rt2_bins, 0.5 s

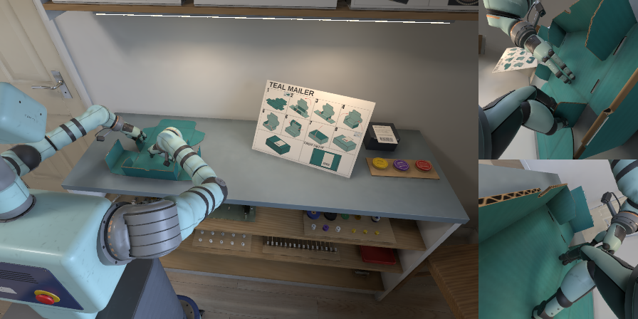R 561 -10 12, 34 -6 -94, 17 98 0, 81, tips 13 -10 102, 18 91 103, 3 90 105. L 624 107 42, 37 0 -93, -1 100 0, 0, tips 13 -34 104, 18 -43 105, 2 -43 105. Base. Camera -208 -455 820, 70 10 -71, 13 -99 -1

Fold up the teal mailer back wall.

0 128 128 128 128 128 128 0 128 128 128 127 128 128 128 128 128 105 129 140 127 137 128 254 128 127 129 128 129 129 128 129 128 128 128 128
